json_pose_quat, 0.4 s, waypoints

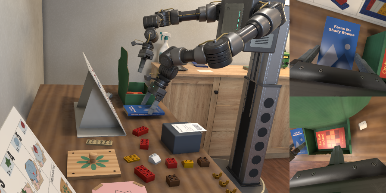R 599 -89 153, 29 23 -93, 16 -97 -19, 0. L 606 217 38, 44 5 -90, 11 -99 0, 110. Base. Camera 881 1513 502, -19 -94 -30, -98 17 8
{"right": {"position": [0.599, -0.089, 0.153], "rotation": [0.105, -0.980, -0.067, -0.154], "gripper": 0.000}, "left": {"position": [0.606, 0.217, 0.038], "rotation": [0.012, -0.973, -0.052, -0.225], "gripper": 0.110}, "base": [0.000, 0.000, 0.000]}

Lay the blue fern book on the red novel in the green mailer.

{"right": {"position": [0.599, -0.090, 0.153], "rotation": [0.106, -0.980, -0.067, -0.157]}, "left": {"position": [0.546, 0.286, 0.114], "rotation": [0.007, -0.956, 0.153, -0.251], "gripper": 0.100}}
